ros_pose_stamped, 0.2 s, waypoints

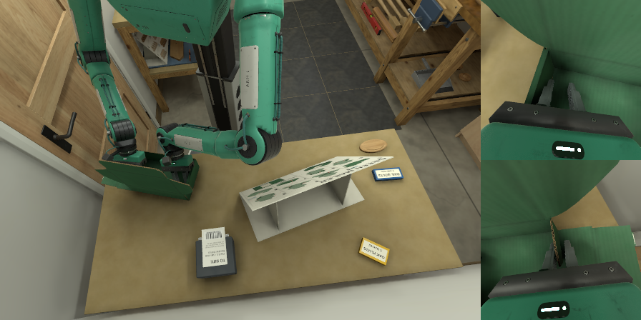R 476 -137 20, 55 12 -83, 20 -98 0, 15. L 440 65 22, 57 29 -77, 25 -95 -17, 29. Base. Camera 668 436 876, -42 -20 -89, -33 94 -6
right_pose: {position: {x: 0.4760, y: -0.1369, z: 0.0196}, orientation: {x: -0.951, y: -0.097, z: -0.292, w: 0.032}}
right_gripper: {position: 0.0155}
left_pose: {position: {x: 0.4399, y: 0.0647, z: 0.0220}, orientation: {x: -0.936, y: -0.093, z: -0.319, w: 0.121}}
left_gripper: {position: 0.0291}
base: {forward: 0.0000, left: 0.0000, turn_left: 0.000}

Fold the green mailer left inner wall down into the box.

right_pose: {position: {x: 0.4709, y: -0.1422, z: 0.0337}, orientation: {x: -0.951, y: -0.097, z: -0.292, w: 0.033}}
left_pose: {position: {x: 0.4309, y: 0.0460, z: 0.0434}, orientation: {x: -0.968, y: -0.068, z: -0.240, w: 0.023}}
left_gripper: {position: 0.0320}
base: {forward: 0.0003, left: -0.0003, turn_left: 0.000}
